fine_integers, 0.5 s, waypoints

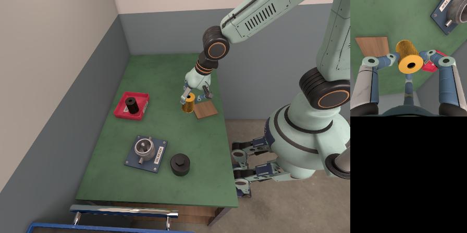R 436 38 177, 31 0 -95, 95 1 31, 47, tips 0 -29 146, 30 17 146, -26 16 146. Base. Camera 371 524 671, 17 -60 -78, -98 -19 -6
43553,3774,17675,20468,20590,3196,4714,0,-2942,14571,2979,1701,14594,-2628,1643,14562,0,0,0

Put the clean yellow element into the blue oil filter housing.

51170,12947,18570,18917,22434,3393,3262,0,269,12907,-971,-621,12063,1009,-533,12103,5,-5,0
